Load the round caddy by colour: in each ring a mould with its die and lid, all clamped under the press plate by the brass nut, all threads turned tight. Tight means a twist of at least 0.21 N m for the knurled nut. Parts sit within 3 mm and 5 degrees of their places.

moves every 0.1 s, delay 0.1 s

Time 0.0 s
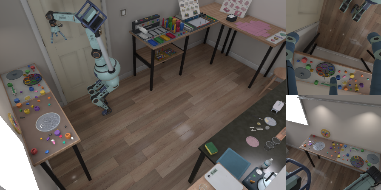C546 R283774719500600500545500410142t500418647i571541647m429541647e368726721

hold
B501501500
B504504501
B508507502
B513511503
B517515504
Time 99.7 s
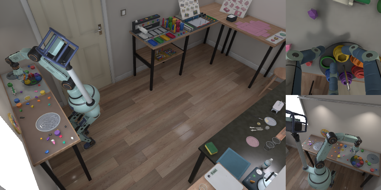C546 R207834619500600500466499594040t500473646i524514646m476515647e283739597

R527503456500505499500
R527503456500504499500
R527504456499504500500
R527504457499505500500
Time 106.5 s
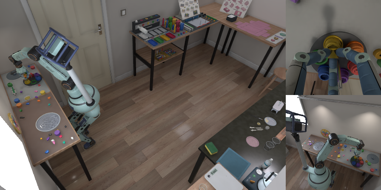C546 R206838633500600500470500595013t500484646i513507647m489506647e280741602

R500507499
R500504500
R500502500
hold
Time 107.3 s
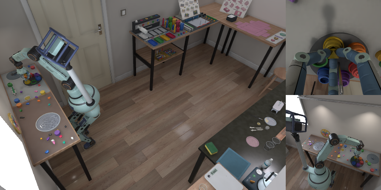C546 R206840632500600500470500595013t500485646i513508647m489506647e279742602

R500499500t500495500i504502500m496502500
R500493500t500489501i510506500m488507500
R499487499t500489501i510506500m487507500
R493488493t500493501m491505500
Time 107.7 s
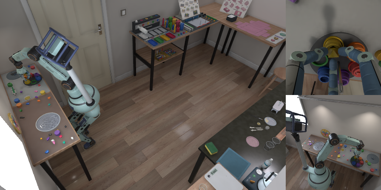C546 R206839632500600500470500595028t500477646i519511647m482510647e279742602

R488494486i503502500
R488499487
R491501491
R496504496
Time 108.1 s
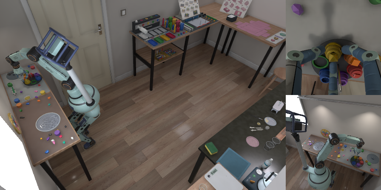C546 R202836628500600500470500595040t500472647i524514647m476514647e278742601

R499507499
R501508500
R501509501
R501508501m499502501
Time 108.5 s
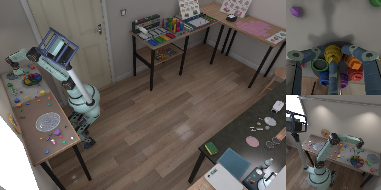C546 R202839627500600500470500595039t500472647i524514647m477513646e277743601

R501507501
hold
Rm496503503
Rm495504504
Rm494505504
R499504500
R499496500m493505505
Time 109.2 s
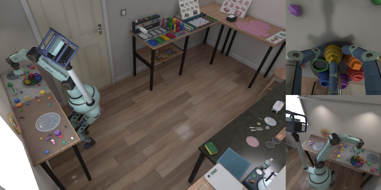C546 R202839628500600501470500595038t500472647i524514647m479512645e277743601

R500488497499501500500m492506505
R501487483499506500500m496503502
R503491467500511500500m502499499
R503501455500514501500m504497498
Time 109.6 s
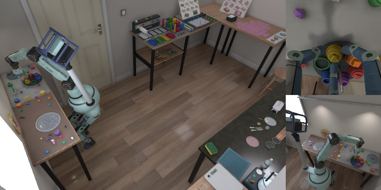C546 R202836625501600500474501596043t500472647i524514647m472517649e279742599

R502510450500515501500m503497498
R502514455500514500500
R502516463499512500500m501499499
R501515477499508500500
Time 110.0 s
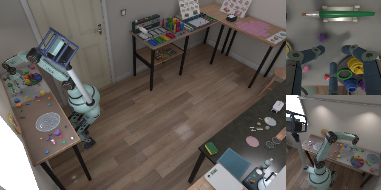C546 R203838605500600501495499600040t500472647i524514647m475514647e281741592

R501514488499505500500
R501510495500503500500
R501505499500502500500
hold
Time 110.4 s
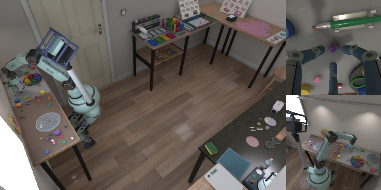C546 R204844598500600500504500600040t500472647i524514647m476514647e280742590

hold
hold
R498504499500505500500t500506500i495497500m505497500
R497509499500508500500
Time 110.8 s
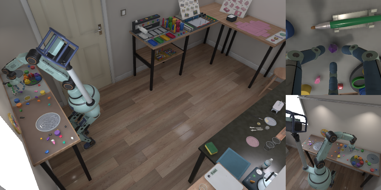C546 R204845598500600500505500600040t500472647i524514647m476514647e280742590

R498512499500506500500t500506500i495497500
R500512500t500506500i495497500m505497500
R501509500t500506500i495497500m505497500
R500504500t500506500i495497500m505497500
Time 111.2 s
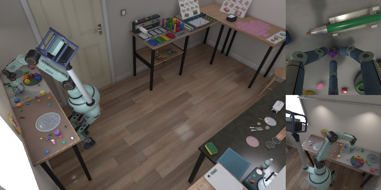C546 R203849598500600500513500599027t500479647i519511647m481511647e278743590

Rt500506500i495497500m505497500
Rt500506500i495497500m505497500
Rt500503498i497498498m503498498
Rt500504497i495497496m506497496
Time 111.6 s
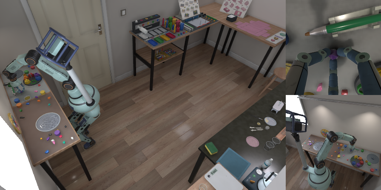C546 R203850598500600500513500599017t500485648i515509648m485508648e277744590

hold
Rm505497497
R500499500i495497498m504497498
R501492501500499500500
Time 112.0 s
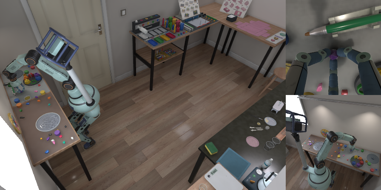C546 R203850598500600500513500599016t500485647i514508646m486508647e277744590

R502484504500497500500
R509481513500492500500
R516482523500487500500
R521484531500484500500
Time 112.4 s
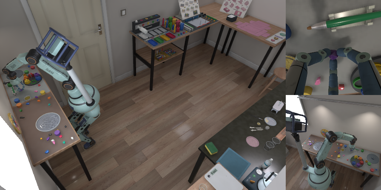C546 R205845600500600500507500600016t500485647i514508647m486508647e281741591

R524487535500482499500
R525488537500482499500
R525488537500482500500
R525488537501482500500
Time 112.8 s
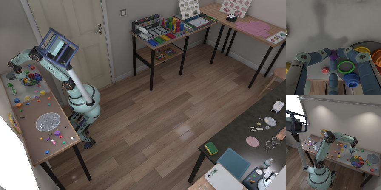C546 R215838615500600499481501598016t500485647i514508647m486508647e289736594

R524488538501482499500
R521488539501482499500
R517488540501482500500
R511488541500482499500
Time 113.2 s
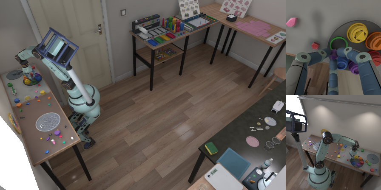C546 R225833631500600500455500590016t500485647i514508647m486508647e295733597

R503489543500482499500
R491493543501482500500
R482498539501482500500
R482509529501484499500
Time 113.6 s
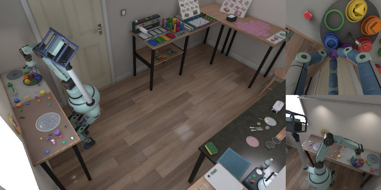C546 R226828650500600499433500574016t500485647i514508647m486508647e292734604

R488518519501487500500
R494519510500491500500
R497515504500494500500
R499509501501496501500
